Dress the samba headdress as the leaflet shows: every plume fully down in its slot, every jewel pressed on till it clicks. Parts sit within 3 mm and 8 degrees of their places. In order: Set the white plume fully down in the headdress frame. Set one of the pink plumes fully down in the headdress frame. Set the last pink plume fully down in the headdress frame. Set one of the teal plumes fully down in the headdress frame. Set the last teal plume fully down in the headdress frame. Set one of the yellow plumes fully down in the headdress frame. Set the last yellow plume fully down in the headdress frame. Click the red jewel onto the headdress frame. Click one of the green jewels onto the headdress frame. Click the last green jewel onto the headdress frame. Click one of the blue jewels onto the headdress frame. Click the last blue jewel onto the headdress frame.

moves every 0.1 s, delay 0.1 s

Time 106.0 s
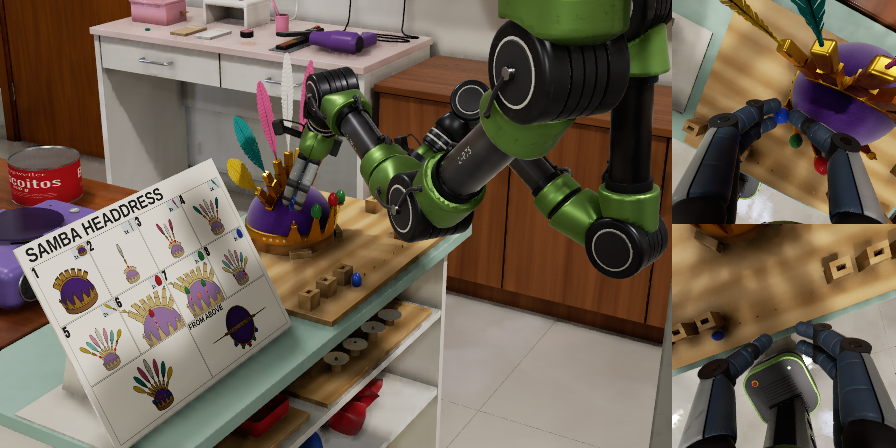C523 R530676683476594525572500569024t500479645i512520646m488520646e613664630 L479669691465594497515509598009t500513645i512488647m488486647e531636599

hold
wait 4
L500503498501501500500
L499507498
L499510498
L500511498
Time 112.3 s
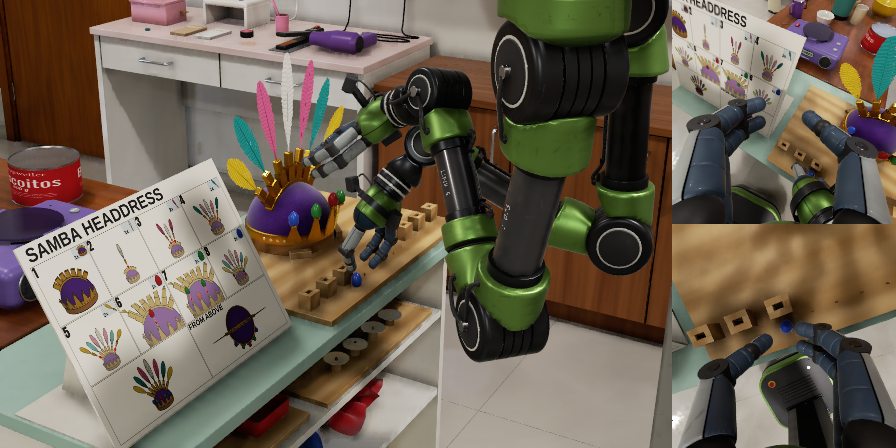C523 R508686659476594524572500569024t500479645i512520646m488520646e611665635 L490633638418557506507500600040t500529645i512472646m488472646e552662559

hold
hold
hold
R501499500
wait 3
R500504500
R498509501
R497513502
R497514503
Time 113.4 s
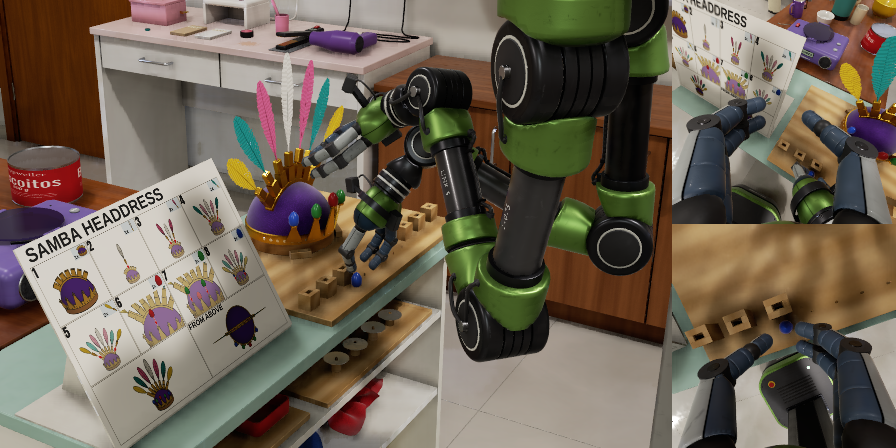C523 R508687660476594524572500569024t500479645i512520646m488520646e611665635 L490633638418557506507500600040t500529645i512472646m488472646e552662559

R497514503
R497513503
R498511502
R498509502
hold
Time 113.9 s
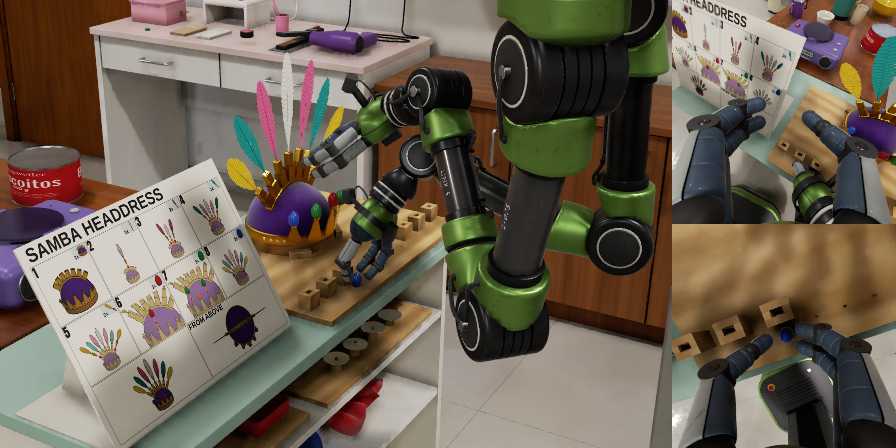C523 R507692661477594524572500569024t500479645i512520646m488520646e611665635 L490633638418557506507500600040t500529645i512472646m488472646e552662559

hold
hold
hold
Rt500503500i500497500m500496500
Rt500504500i500496500
Rt500504500m500496500
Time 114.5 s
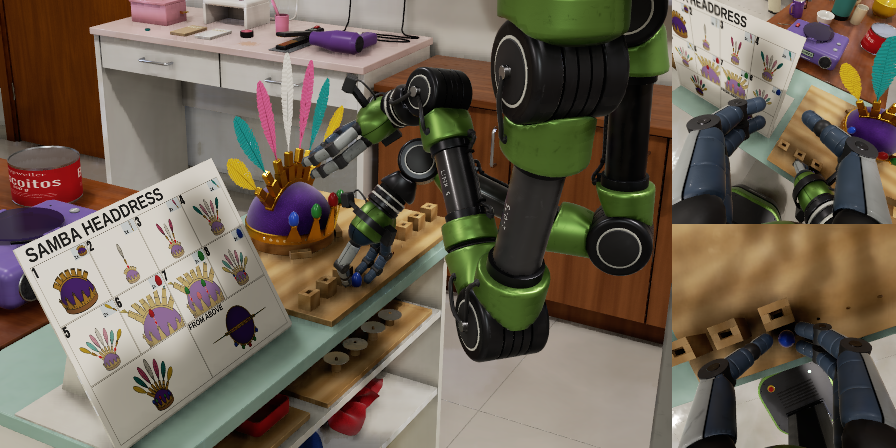C523 R506694661476594524572500569023t500479645i512520646m488520646e611665635 L490633638418557506507500600040t500529645i512472646m488472646e552662559

Rt500504500i500496500m500496500
Rt500504500i500496500m500496500
Rt500504500i500496500m500496500
Rt500504500i500496500m500495500
Rt500499500i500499500m500501500
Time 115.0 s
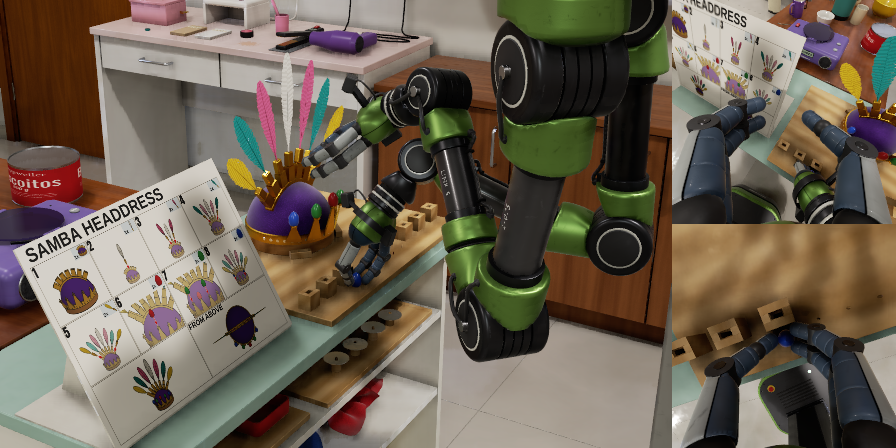C523 R506694661476594524572500569012t500485646i512514646m488514647e611665635 L490633638418557506507500600040t500529645i512472646m488472646e552662559

Rt500503499i500499500m500498499
Rt500507497i500496498m500495498
R501498499
R501492500i500495498m500494498
R501484501
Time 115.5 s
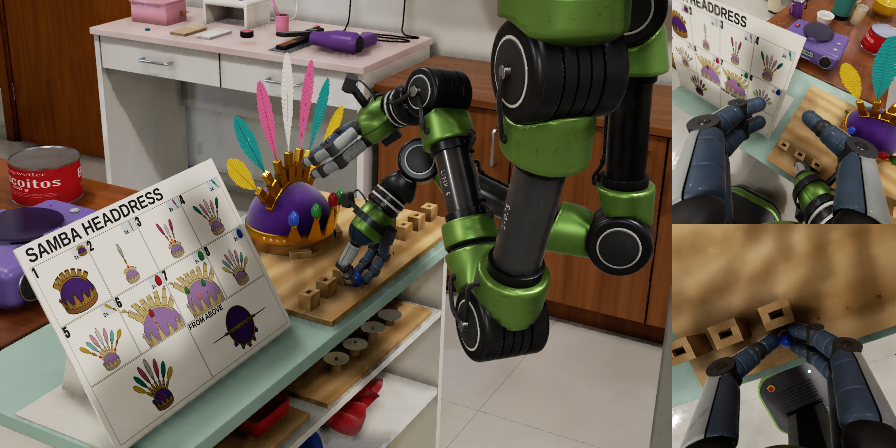C523 R506694661476594524572500569009t500487645i512513646m488514647e611665635 L490633638418557506507500600040t500529645i512472646m488472646e552662559

R501474508i500496499
R502467516501501500500
R502463528501502499500
R502462540501503499500
R501461549502503499500
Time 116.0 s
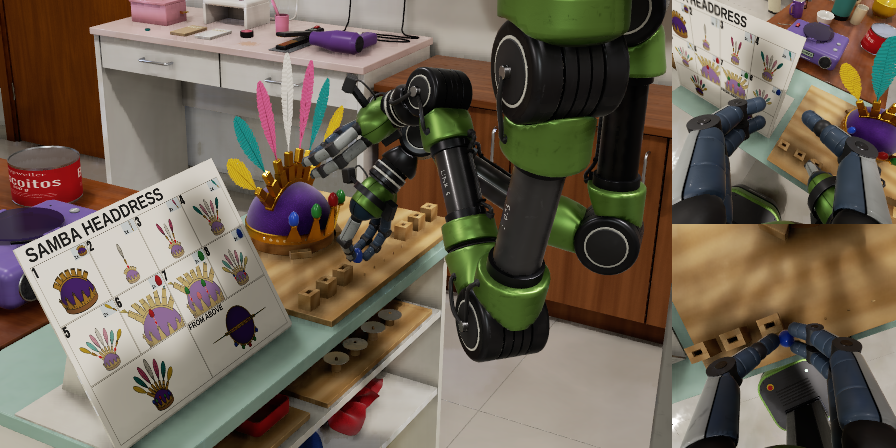C523 R507683667477594525573500568009t500487645i512513646m488514647e607665636 L490633638418557506507500600040t500529645i512472646m488472646e552662559

R500463556502504499500
R499465559502504498500
R498467561502504498500
R496470562502503498500
R494474563502503499500
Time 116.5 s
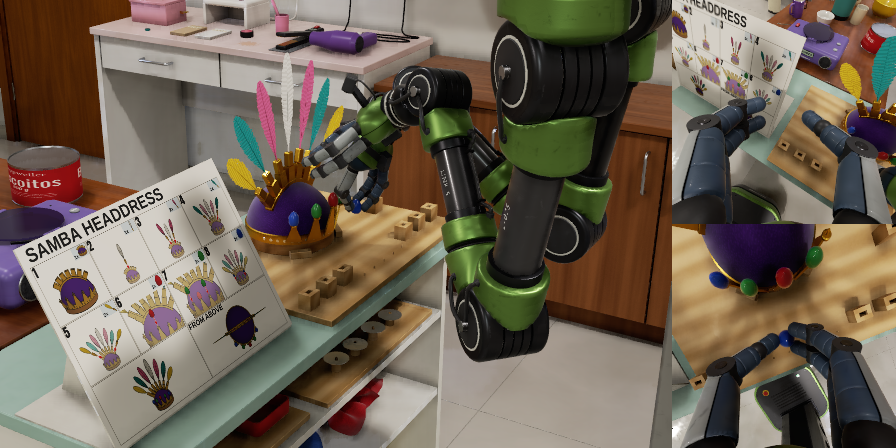C523 R506669690480594528576497565009t500487645i512513646m488514647e593664645 L490633638418557506507500600040t500529645i512472646m488472646e552662559

R490482563502503499500
R486490562502504499500
R483500555502503498500
R483508545501503498500
R486514532501502498500
